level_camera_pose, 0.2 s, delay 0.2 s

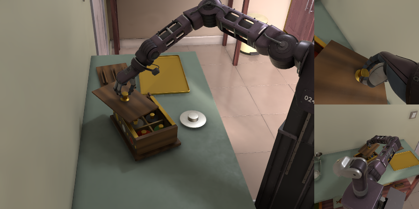R -121 752 1014, -9 100 2, -91 -8 -40, 21, tips 13 23 104, 20 56 105, 5 57 105, -8 31 53, -18 33 44. Base. Camera 914, 0 62 78, 100 -1 0
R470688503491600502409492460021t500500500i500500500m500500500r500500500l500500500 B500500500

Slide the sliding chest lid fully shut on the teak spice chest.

R467688528488599504403489480006t502518494i499492498m500491497r500501500
